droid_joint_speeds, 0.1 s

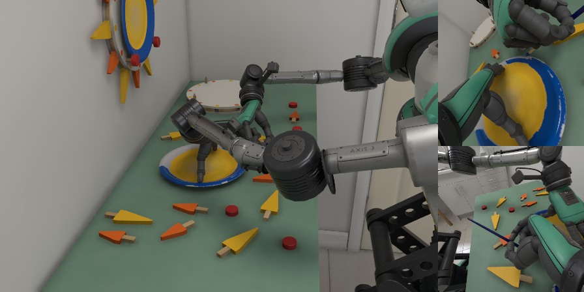R joints 44 55 -37 99 116 -77 -17, 422 -148 64, -57 41 -71, 56 83 3, 0, tips 17 38 106, 19 54 108, 7 45 62, -10 43 56, -22 42 51. L joints 81 -1 -71 49 90 -63 -50, 575 -133 3, 0 -1 -100, -2 100 -1, 96, tips 15 36 106, 21 -130 107, 4 -130 109, -13 -131 105, -31 -125 83. Torso joints 192. Base. Camera 331 877 603, 18 -87 -46, -98 -19 -3

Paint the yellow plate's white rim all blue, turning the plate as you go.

[-0.08, 0.04, -0.04, 0.32, -0.27, 0.46, 0.45, 1.00, 0.000, 0.000, 0.000, 0.000, 0.000, 0.000, 0.000, 0.000, 0.000, 0.000, 0.000, 0.000, 0.000, 0.000, 0.000, 0.00, -0.01, 0.00, -0.02, 0.01, 0.00, -0.02, 0.00, 0.000, 0.000, 0.000, 0.000, 0.000, 0.000, 0.000, 0.000, 0.000, 0.000, 0.000, 0.000, 0.000, 0.000, 0.000, 0.000, 0.000, 0.000, 0.00]
